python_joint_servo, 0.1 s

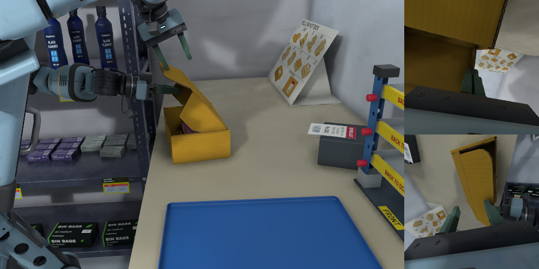R joints 127 1 -104 98 81 -71 23, 462 93 254, 39 11 -91, -90 25 -36, 55. L joints 25 47 -41 125 -30 -41 71, 492 201 138, 95 -24 -20, 24 97 0, 2. Torso joints 460. Base. Camera 106 -812 454, 39 83 -40, 90 -44 -5
right.servo_j([2.217, 0.018, -1.809, 1.708, 1.413, -1.243, 0.406])
right.gripper.move(0.055)
left.servo_j([0.442, 0.823, -0.717, 2.184, -0.524, -0.709, 1.239])
left.gripper.move(0.002)
torso.move(0.460)
base.move(0.000, 0.000, 0.000)

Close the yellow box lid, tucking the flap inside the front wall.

right.servo_j([2.230, -0.017, -1.864, 1.758, 1.336, -1.229, 0.506])
right.gripper.move(0.056)
left.servo_j([0.457, 0.824, -0.724, 2.192, -0.502, -0.731, 1.222])
left.gripper.move(0.000)
